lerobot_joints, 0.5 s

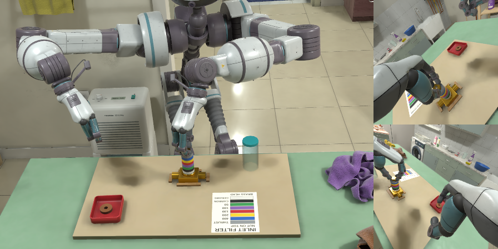R joints 2 105 46 98 110 -59 12, 734 -469 200, -3 23 -97, 98 18 1, 30, tips 24 24 133, 25 93 135, 8 54 93. L joints 139 15 -90 88 77 -66 43, 805 -193 144, 0 1 -100, -82 57 1, 13, tips 22 -41 151, 34 -73 154, 9 -74 154. Torso joints 271. Camera 2145 -396 1103, -83 13 -54, 20 98 -8
{"right_j1.pos": 2.1, "right_j2.pos": 105.3, "right_j3.pos": 45.8, "right_j4.pos": 97.7, "right_j5.pos": 110.0, "right_j6.pos": -59.4, "right_j7.pos": 11.6, "right_grip.pos": 25, "right_thumb_x.pos": 24.3, "right_thumb_y.pos": 23.7, "right_thumb_z.pos": 133.4, "right_index_x.pos": 24.7, "right_index_y.pos": 93.1, "right_index_z.pos": 134.7, "right_middle_x.pos": 8.2, "right_middle_y.pos": 54.1, "right_middle_z.pos": 93.0, "left_j1.pos": 138.9, "left_j2.pos": 14.8, "left_j3.pos": -89.6, "left_j4.pos": 87.7, "left_j5.pos": 77.2, "left_j6.pos": -66.3, "left_j7.pos": 43.0, "left_grip.pos": 11, "left_thumb_x.pos": 21.6, "left_thumb_y.pos": -40.8, "left_thumb_z.pos": 151.5, "left_index_x.pos": 33.9, "left_index_y.pos": -73.4, "left_index_z.pos": 154.4, "left_middle_x.pos": 8.8, "left_middle_y.pos": -74.3, "left_middle_z.pos": 153.7, "t1.pos": 270.8}

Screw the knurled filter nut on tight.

{"right_j1.pos": 2.0, "right_j2.pos": 105.4, "right_j3.pos": 45.8, "right_j4.pos": 97.6, "right_j5.pos": 110.0, "right_j6.pos": -59.3, "right_j7.pos": 11.6, "right_grip.pos": 25, "right_thumb_x.pos": 24.3, "right_thumb_y.pos": 23.7, "right_thumb_z.pos": 133.4, "right_index_x.pos": 24.7, "right_index_y.pos": 93.1, "right_index_z.pos": 134.6, "right_middle_x.pos": 8.0, "right_middle_y.pos": 54.2, "right_middle_z.pos": 92.3, "left_j1.pos": 137.2, "left_j2.pos": 15.6, "left_j3.pos": -87.9, "left_j4.pos": 86.2, "left_j5.pos": 82.0, "left_j6.pos": -63.3, "left_j7.pos": 31.0, "left_grip.pos": 0, "left_thumb_x.pos": 22.1, "left_thumb_y.pos": -65.8, "left_thumb_z.pos": 142.9, "left_index_x.pos": 30.8, "left_index_y.pos": -57.1, "left_index_z.pos": 148.4, "left_middle_x.pos": 7.7, "left_middle_y.pos": -60.2, "left_middle_z.pos": 147.1, "t1.pos": 271.3}
